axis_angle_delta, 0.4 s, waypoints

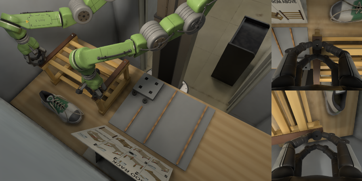R 594 -467 212, 0 0 -100, 99 -15 0, 22, tips 18 -18 146, 18 20 146, -18 4 141, -18 -7 141. L 572 -68 212, 0 0 -100, -1 -100 0, 22, tips 19 20 146, 18 -18 146, -18 -5 142, -18 6 142. Base. Camera 822 371 1024, -38 -31 -87, -57 82 -4

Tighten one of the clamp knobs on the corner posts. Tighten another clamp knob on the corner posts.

right position: -0.6 0.2 0.1; rotation: 0.00 0.00 -1.00 20.1; gripper: 0.8; thumb: 0.1 0.9 -0.3; index: 0.0 -1.5 -0.5; middle: 0.0 0.0 0.1; ring: 0.0 0.0 0.1
left position: 0.1 0.6 0.0; rotation: 0.00 -0.01 -1.00 20.1; gripper: 0.8; thumb: -0.1 -0.8 -0.2; index: 0.1 1.0 -0.3; middle: 0.0 -0.3 0.2; ring: 0.0 0.4 0.2
base: 0.0 0.0 0.0
